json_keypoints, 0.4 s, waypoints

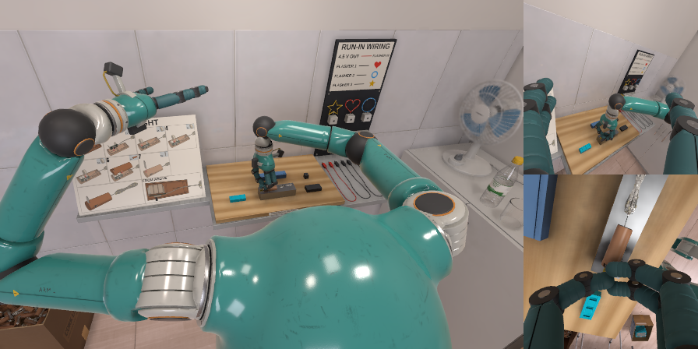R 537 -36 66, -4 -3 -100, -91 -41 5, 0, tips 0 -5 128, 12 3 130, -12 3 129. L 390 221 485, 76 -65 -7, -61 -74 29, 126, tips 0 75 145, 12 -74 147, -12 -74 147. Base. Camera -226 194 731, 76 -22 -61, -24 -97 5
{"right": {"points": [541.6, -33.0, 186.0, 545.7, -32.3, 65.6, 527.5, -40.5, 66.6], "thumb": [0.0, -5.1, 127.8], "index": [11.5, 3.3, 129.6], "middle": [-11.5, 2.9, 128.9]}, "left": {"points": [299.2, 298.5, 494.0, 345.8, 166.6, 506.9, 434.4, 274.7, 464.1], "thumb": [0.0, 75.2, 145.4], "index": [11.5, -74.1, 146.5], "middle": [-11.5, -74.1, 146.5]}, "base": [0.0, 0.0, 0.000]}

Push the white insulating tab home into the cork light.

{"right": {"points": [541.7, -33.2, 182.0, 545.7, -32.3, 61.6, 527.5, -40.5, 62.7], "thumb": [0.0, -1.9, 125.8], "index": [11.5, -0.9, 127.2], "middle": [-11.5, 1.2, 127.6]}, "left": {"points": [299.0, 299.1, 494.6, 346.0, 167.4, 507.5, 434.3, 275.8, 465.1]}, "base": [0.1, -0.2, 0.000]}
